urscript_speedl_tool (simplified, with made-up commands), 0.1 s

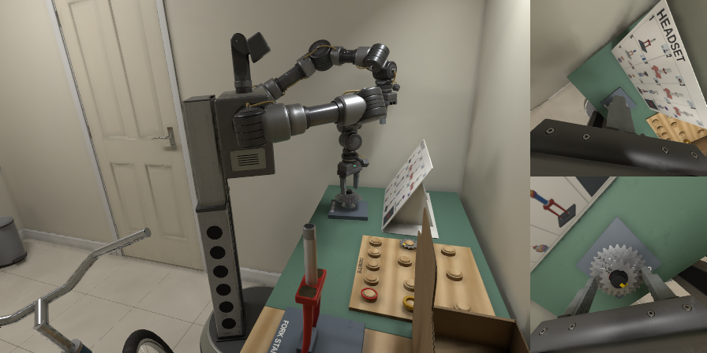R 317 519 1226, 0 100 -1, -76 -1 -65, 78. L 488 266 1348, 0 100 0, 35 0 -94, 0. Base. Camera 1390, -3 33 94, 100 8 0

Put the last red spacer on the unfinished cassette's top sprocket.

right: speedl(in_tool([0.190, 0.089, -0.066, 0.01, 0.01, -0.27]), a=5)
right: rq_move(75)
left: speedl(in_tool([0.000, 0.000, 0.000, 0.00, 0.00, 0.00]), a=5)
left: rq_move(255)
set_base([0.000, 0.000, 0.00])
